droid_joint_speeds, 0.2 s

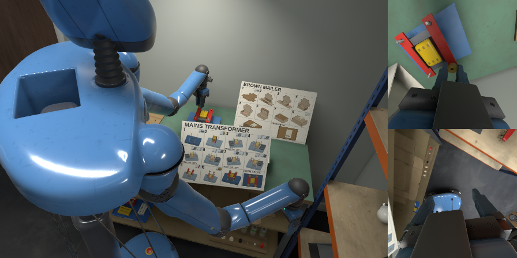R joints 3 27 81 0 -108 -3, 590 -242 921, 0 0 -100, 0 -100 0, 94. L joints 36 43 62 0 -105 161, 559 567 975, 1 0 -100, -31 95 0, 23. Torso joints 723. Base. Camera -17 -650 1936, 31 69 -65, 93 -38 4

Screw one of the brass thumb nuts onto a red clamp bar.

[0.01, 0.00, -0.01, 0.00, 0.00, -0.01, 0.00, 0.00, -0.01, 0.01, 0.00, 0.01, 0.00, 1.00, 0.000, 0.000, 0.000, 0.00]
